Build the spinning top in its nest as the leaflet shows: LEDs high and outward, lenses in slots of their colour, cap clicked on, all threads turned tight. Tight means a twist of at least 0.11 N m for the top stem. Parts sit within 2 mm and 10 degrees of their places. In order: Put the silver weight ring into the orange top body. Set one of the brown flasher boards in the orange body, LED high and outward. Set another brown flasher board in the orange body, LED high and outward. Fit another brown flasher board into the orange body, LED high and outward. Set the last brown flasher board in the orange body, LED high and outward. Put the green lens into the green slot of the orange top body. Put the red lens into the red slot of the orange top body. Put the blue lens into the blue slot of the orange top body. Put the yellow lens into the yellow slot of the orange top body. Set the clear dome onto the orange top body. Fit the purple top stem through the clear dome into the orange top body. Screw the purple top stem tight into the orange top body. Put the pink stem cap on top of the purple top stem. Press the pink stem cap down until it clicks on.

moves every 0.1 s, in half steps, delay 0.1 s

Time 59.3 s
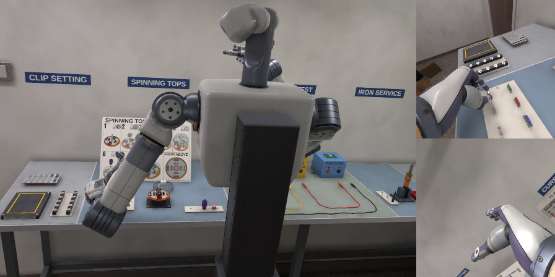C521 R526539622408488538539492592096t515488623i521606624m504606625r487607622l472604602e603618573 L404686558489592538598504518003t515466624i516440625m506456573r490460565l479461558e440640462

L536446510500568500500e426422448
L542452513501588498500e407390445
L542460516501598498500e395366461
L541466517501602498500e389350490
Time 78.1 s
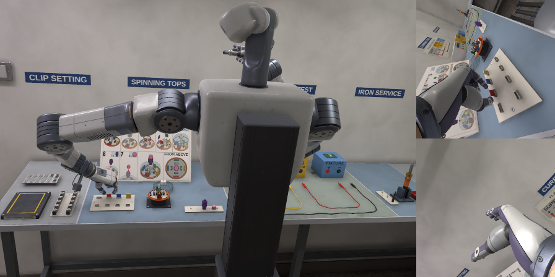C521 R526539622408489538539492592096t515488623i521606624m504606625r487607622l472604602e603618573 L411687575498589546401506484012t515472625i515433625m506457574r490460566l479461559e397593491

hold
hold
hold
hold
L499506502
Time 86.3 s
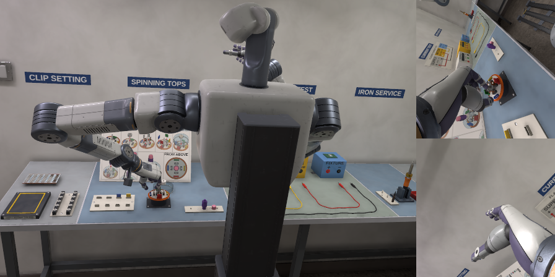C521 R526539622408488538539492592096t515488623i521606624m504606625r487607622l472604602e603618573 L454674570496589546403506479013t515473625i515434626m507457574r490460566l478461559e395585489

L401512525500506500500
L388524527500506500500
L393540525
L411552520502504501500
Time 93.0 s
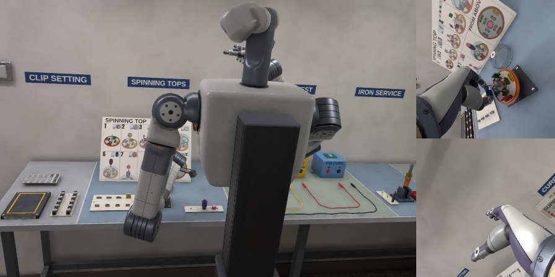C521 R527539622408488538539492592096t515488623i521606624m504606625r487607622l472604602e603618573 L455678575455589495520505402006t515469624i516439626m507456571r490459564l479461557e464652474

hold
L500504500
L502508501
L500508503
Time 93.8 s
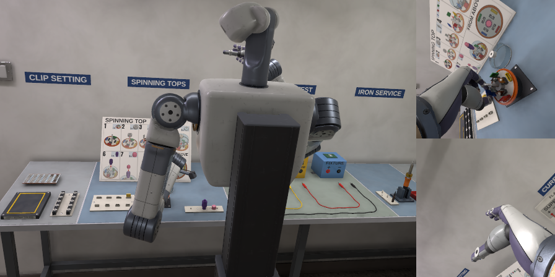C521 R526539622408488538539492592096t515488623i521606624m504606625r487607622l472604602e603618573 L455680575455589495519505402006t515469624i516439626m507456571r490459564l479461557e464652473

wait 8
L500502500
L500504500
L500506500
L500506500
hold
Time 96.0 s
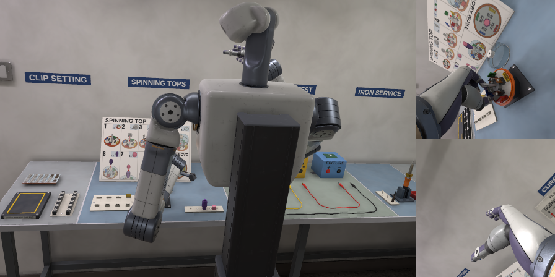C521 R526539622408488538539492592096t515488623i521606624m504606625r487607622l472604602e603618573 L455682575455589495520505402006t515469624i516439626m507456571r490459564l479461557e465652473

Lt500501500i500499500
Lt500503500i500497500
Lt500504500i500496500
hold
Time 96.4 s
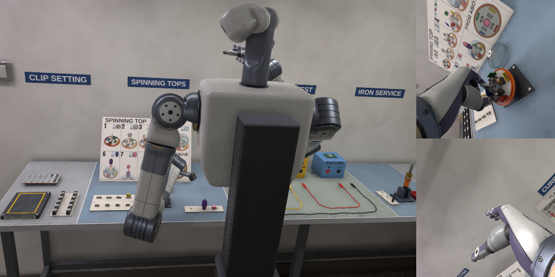C521 R526539622408488538539492592096t515488623i521606624m504606625r487607622l472604602e603618573 L455682575455589495519505402009t515471625i516437626m507456571r490459564l479461557e465652473

Lt500501500m500500501r500500501l500500501
Li499499500m500500502r500500502l500500502
L500498500
L500484500m500500502
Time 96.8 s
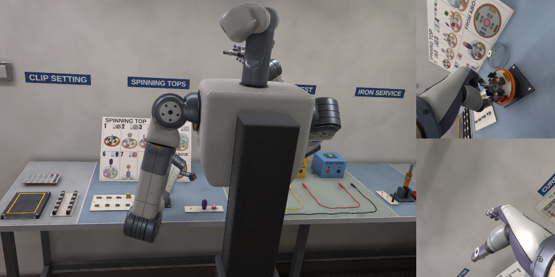C521 R526539622408488538539492592096t515488623i521606624m504606625r487607622l472604602e603618573 L455682575455589495519505402012t515473625i515434626m507457573r491459565l479461559e465652473

L497468500500504500500
L483464501500528500500
L466470502500554500500
L456482501500574500500
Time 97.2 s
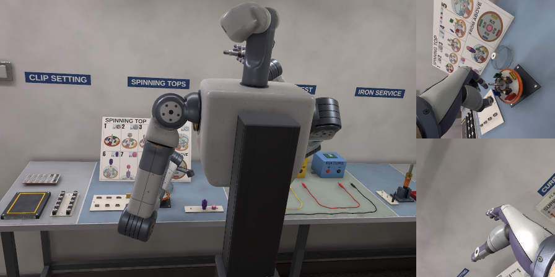C521 R527539622408488538539492592096t515488623i521606624m504606625r487607622l472604602e603618573 L453676575454589501507505400012t515473625i515434626m507457574r491459565l479461559e461651473

L455494500501584498500e332408461
L457504500501584498500e348398470
L462506501501576498500e372394488
L465506504501572498500e369374515
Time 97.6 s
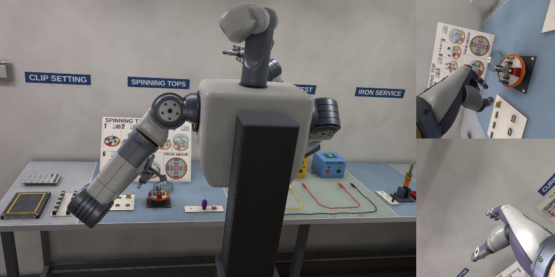C521 R526539622408489538539492592096t515488623i521606624m504606625r487607622l472604602e603618573 L445675576462589526452505412012t515473625i515434626m507457574r491459565l479461559e430635466

L469506502501558498500
L472508502500542497500
L480510501500534497500
L483510501500532500500
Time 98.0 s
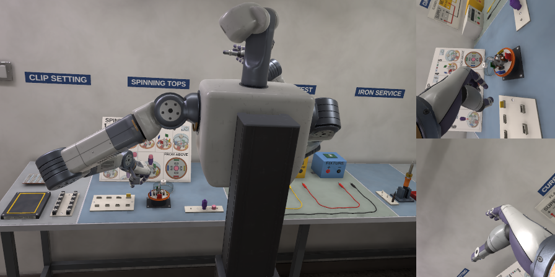C521 R526539622408488538539492592096t515488623i521606624m504606625r487607622l472604602e603618573 L440676577475589538423506436012t515473625i515434626m507457574r491459565l479461559e407611471

L479508500500530500500e465432546
L477508501500528500500e483466528
L476514503500534500500e503512508
L475524502498544499500e524558497
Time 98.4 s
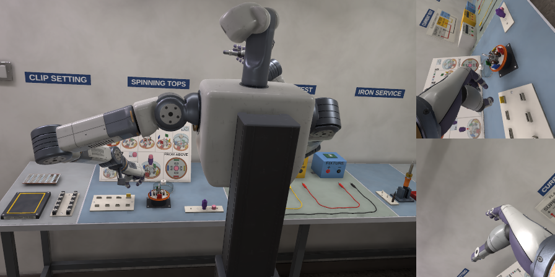C521 R526539622408488538539492592096t515488623i521606624m504606625r487607622l472604602e603618573 L436678578483589543411505454012t515473625i515434626m507457574r491459565l479461559e399597479

L473532503500550497500e533576505
L479534503501542498500
L488536505501524498500
L496528502
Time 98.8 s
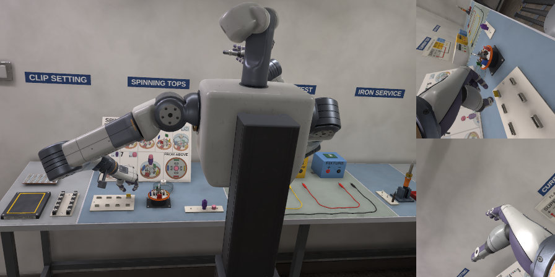C521 R526539622408489538539492592096t515488623i521606624m504606625r487607622l472604602e603618573 L431684578498589546402506483012t515473625i515434626m507457574r491459565l479461559e404609480

hold
L498502499
L498500499
hold
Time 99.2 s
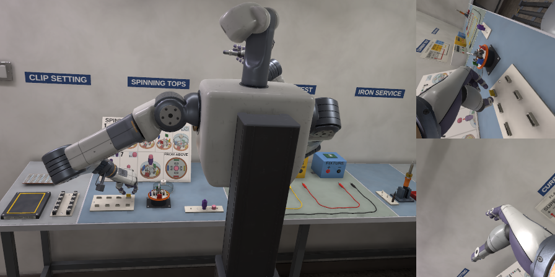C521 R526539622408488538539492592096t515488623i521606624m504606625r487607622l472604602e603618573 L431687578499589546401507484012t515473625i515434626m507457574r491459565l479461559e406613482

hold
L500506500
L500512500
L500514500
L500512500
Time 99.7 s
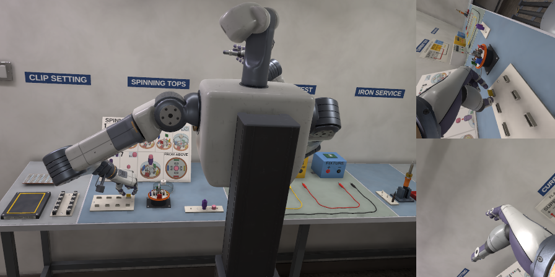C521 R526539622408488538539492592096t515488623i521606624m504606625r487607622l472604602e603618573 L431689578499589546401507484012t515473625i515434626m507457574r491459565l479461559e407613482

hold
hold
hold
Lt500494500i501507500
hold
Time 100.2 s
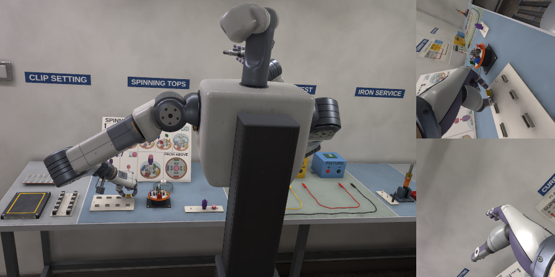C521 R526539622408488538539492592096t515488623i521606624m504606625r487607622l472604602e603618573 L431690578499589546402507484012t515473625i515434626m507457574r491459565l479461559e407614482

Lt500495500i501507500
Lt500498499i500503499
Lt500497499i500504499m500500499
Lm500500498r500500499l500500499
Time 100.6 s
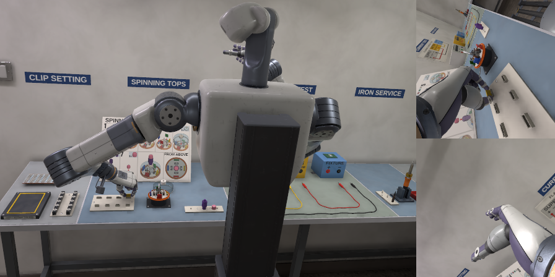C521 R526539622408488538539492592096t515488623i521606624m504606625r487607622l472604602e603618573 L431690578498589546402507484006t515469625i516439626m507457574r491459565l479461559e407614482

hold
Lm500500498r499500498
hold
L500498500
L500488500
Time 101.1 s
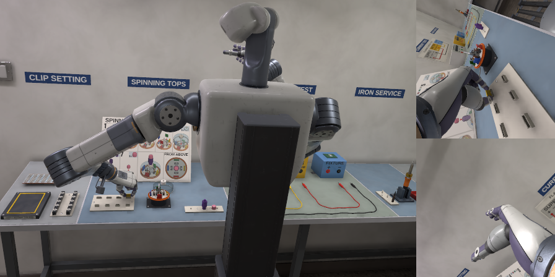C521 R526539622408488538539492592096t515488623i521606624m504606625r487607622l472604602e603618573 L431690578499589546402507484006t515469625i515439626m507456572r490459564l479461558e407614482

L500472500499498502500
L513452501499488502500
L527442500502478501500
L534450498500472500500e470434492
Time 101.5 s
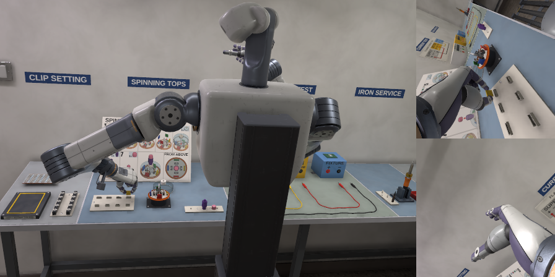C521 R526539622408488538539492592096t515488623i521606624m504606625r487607622l472604602e603618573 L432685579496589545402506481006t515469625i515439626m507456572r490459564l479461558e405610481

L533464499500468500500
L528474501500468500500
L533476499501468498500e491478495
L534474501501468498500e505508483
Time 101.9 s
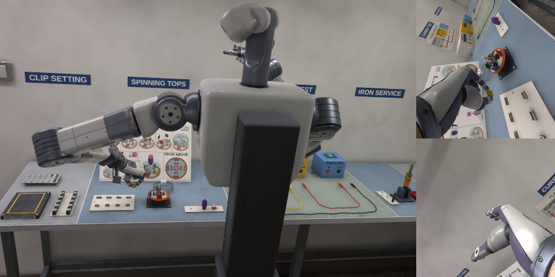C521 R526539622408488538539492592096t515488623i521606624m504606625r487607622l472604602e603618573 L438676578486589543408505460006t515469625i515439626m507456572r490459564l479461558e400598480

L540474500500466497500e528556466
L541474502500456500500e560606447
L543476500500446500500e589636448
L541474502502440501500e596626473
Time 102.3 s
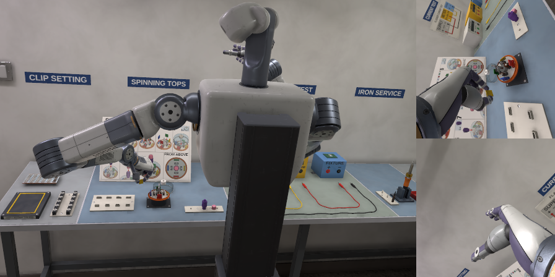C521 R526539622408488538539492592096t515488623i521606624m504606625r487607622l472604602e603618573 L446671578477589539421506439006t515469625i515439626m507456572r490459564l479461558e405608474

L553476504499432502500e601620503
L564478506499420502500e613620538
L573484508502412501500e651628558
L577496509502408501500e684618566
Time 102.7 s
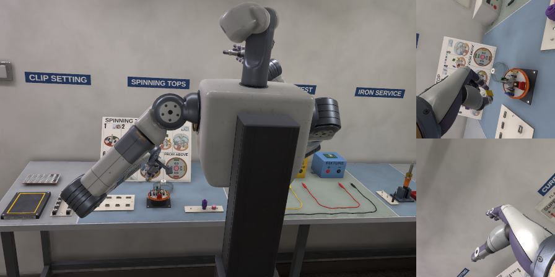C521 R526539622408488538539492592096t515488623i521606624m504606625r487607622l472604602e603618573 L456666578461589523459506409006t515469625i515439626m507456572r490459564l479461558e426634473

L575522505500418500500e678586558
L564552503499440502500
L541564502497466503500
L517552502500486503500
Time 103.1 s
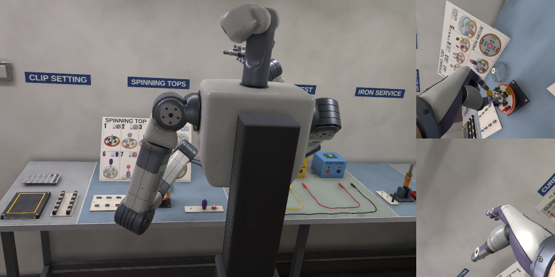C521 R527539622408488538539492592096t515488623i521606624m504606625r487607622l472604602e603618573 L470670578455589499513506401006t515469625i515439626m507456572r490459564l479461558e459652483

L503532500
L500514500500500500500
hold
L502500501
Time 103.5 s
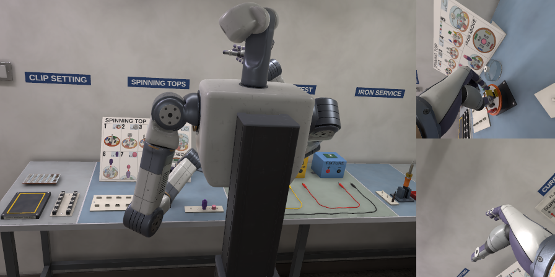C521 R526539622408488538539492592096t515488623i521606624m504606625r487607622l472604602e603618573 L472678578454589496520506402006t515469625i515439626m507456572r490459564l479461558e463653483

hold
hold
hold
L500504500500502500500
